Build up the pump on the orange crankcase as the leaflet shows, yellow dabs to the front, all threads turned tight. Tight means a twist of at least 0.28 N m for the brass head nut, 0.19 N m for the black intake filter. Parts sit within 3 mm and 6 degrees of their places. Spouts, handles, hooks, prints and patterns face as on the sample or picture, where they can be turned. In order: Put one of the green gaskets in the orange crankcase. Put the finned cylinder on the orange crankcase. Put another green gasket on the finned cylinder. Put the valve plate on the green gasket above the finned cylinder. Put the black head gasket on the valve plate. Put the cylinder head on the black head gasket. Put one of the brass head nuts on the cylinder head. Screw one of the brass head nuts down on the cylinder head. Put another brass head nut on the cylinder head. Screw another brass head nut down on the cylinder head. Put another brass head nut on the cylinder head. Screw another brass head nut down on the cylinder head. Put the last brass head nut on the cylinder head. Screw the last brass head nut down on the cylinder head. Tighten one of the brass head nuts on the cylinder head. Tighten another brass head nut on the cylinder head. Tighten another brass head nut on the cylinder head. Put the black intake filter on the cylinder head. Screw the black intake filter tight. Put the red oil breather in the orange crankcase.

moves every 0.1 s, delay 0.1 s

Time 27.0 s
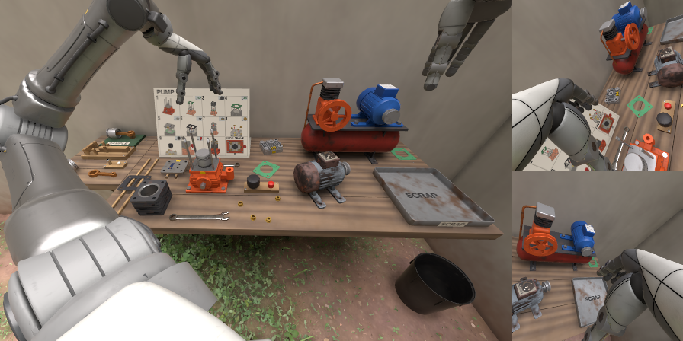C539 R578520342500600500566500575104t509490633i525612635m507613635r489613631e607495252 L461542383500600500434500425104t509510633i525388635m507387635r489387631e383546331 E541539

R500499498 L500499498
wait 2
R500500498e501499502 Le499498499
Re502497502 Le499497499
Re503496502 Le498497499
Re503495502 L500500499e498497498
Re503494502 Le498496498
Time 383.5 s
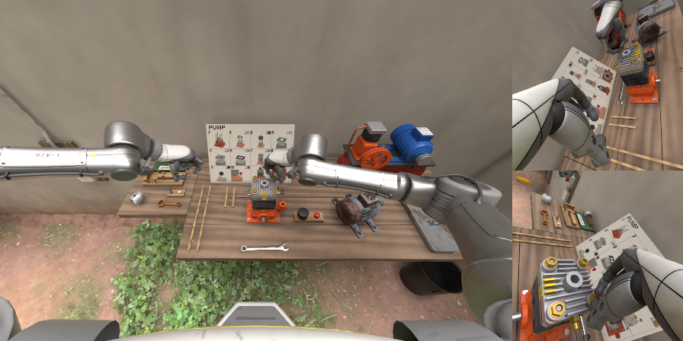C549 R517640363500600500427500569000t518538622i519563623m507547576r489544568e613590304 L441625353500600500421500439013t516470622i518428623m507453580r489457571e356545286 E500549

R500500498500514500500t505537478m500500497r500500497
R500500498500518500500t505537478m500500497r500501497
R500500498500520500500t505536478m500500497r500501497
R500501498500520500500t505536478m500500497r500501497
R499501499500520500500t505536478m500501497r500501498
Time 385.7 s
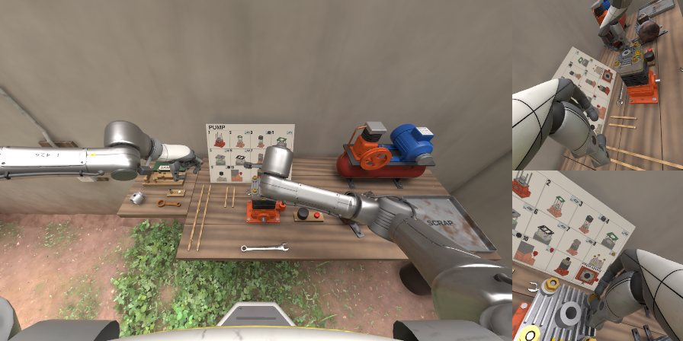C549 R517640363500600500526500597001t518539623i519563623m507549568r489547560e589611304 L441625354500600500421500439013t516470622i518428623m507453580r489457571e356545286 E500549

R500500499500499500500t500499500
R501497499500496500500t500499500i500501500
R501494499500490500500t500497500i500502500
R501495499500475500500t499493499i499506499m500499504r500499503
R501497499500461501500t499495499i499505500m500499506r500497506e540477498
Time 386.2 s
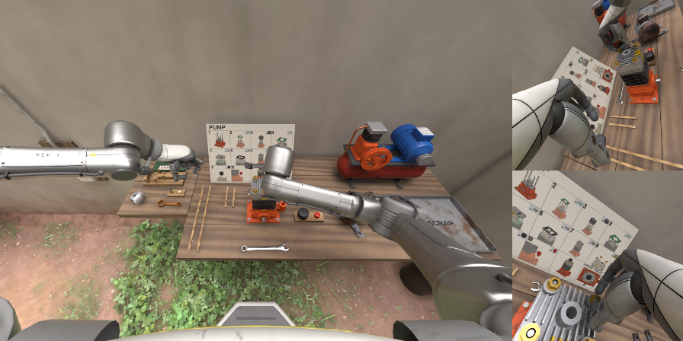C549 R517640363500600500519500598005t517536623i519566624m507549568r489547560e592610304 L441625354500600500421500439013t516470622i518428623m507453580r489457571e357545286 E500549

R503500499500453501500i499502500m500500506r500497507
R503500500500450501500m500500507r500498507
R502501500500450501500m500500506
R501500500500450502500t500501500m500499505r500500503
R501501499499450502500m500500502
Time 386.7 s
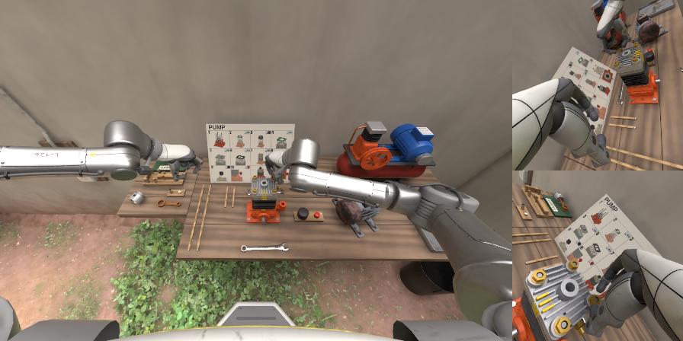C549 R516640363501600500444501583011t516531622i518570623m507548577r489543570e610596304 L441625354500600500421500439013t516470622i518428623m507453580r489457571e356544286 E500549

R501500500500453502500m500500501r500500501
R501498501500470502500
R501498500
hold
R501499498500500500500
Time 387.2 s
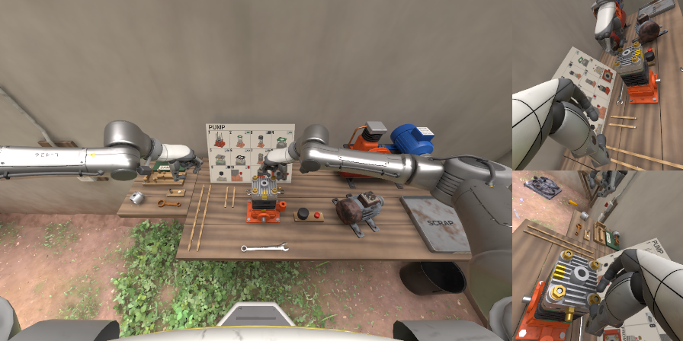C549 R516640363500600500406500535011t517532622i518570623m507547580r489543571e615580309 L441625353500600500421500439013t516470622i518428623m507453580r489457571e357544286 E500549

R501499499500501500500t500501500i500499500
R501500499500507500500t501504500i501496500
R500500499500514500500
R500499498500518500500t501505500i501495500e499514494
R500499498500519500500t501504500i500496500
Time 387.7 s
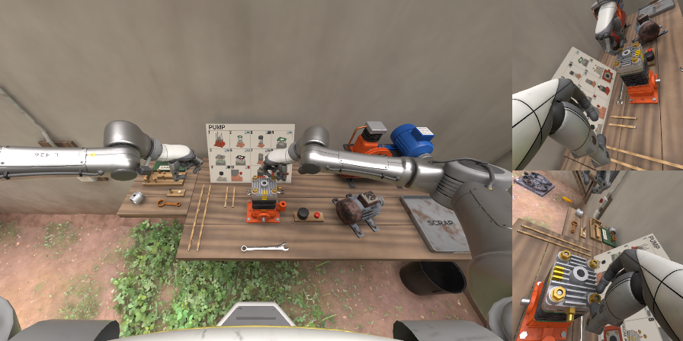C549 R517640363500600500410500544006t517535622i519567623m507547580r489543571e615582308 L441625353500600500421500439013t516470622i518428623m507453580r489457571e356544286 E500549

R501499499501519500500t501504500i500495500
R501500498501518500500t501506498i501494497
R501501499500512500500t502520491i504481488m500500497r500500497
R500501499500505500500t504532483i507471478
Rt504535480i507470477m500500496r500500497
